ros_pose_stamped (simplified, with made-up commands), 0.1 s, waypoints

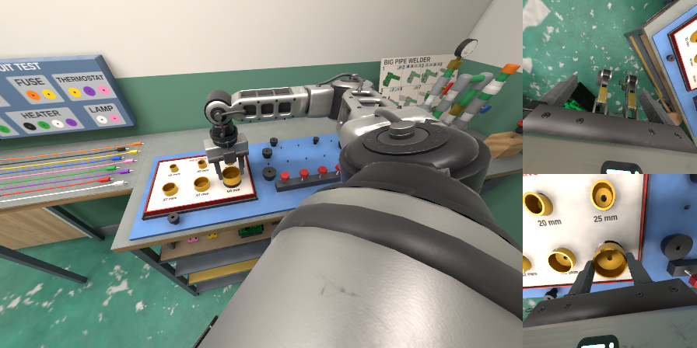R 391 -314 829, 0 0 -100, -55 -84 0, 56. L 361 136 1057, 0 0 -100, 0 -100 0, 110. Base. Head -53 46. Camera 88 -65 1215, 42 -56 -72, -80 -60 0
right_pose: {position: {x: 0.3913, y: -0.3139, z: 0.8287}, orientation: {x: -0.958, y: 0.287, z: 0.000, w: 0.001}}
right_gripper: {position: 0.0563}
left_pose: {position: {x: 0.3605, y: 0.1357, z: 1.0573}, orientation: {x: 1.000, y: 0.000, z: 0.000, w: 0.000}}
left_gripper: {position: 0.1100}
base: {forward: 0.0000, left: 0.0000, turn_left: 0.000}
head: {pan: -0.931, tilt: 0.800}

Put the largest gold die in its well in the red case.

right_pose: {position: {x: 0.3921, y: -0.3133, z: 0.8237}, orientation: {x: -0.958, y: 0.288, z: 0.001, w: 0.002}}
right_gripper: {position: 0.0462}
left_pose: {position: {x: 0.3610, y: 0.1356, z: 1.0569}, orientation: {x: 1.000, y: 0.000, z: 0.000, w: 0.000}}
base: {forward: 0.0001, left: 0.0001, turn_left: 0.001}
head: {pan: -0.929, tilt: 0.800}
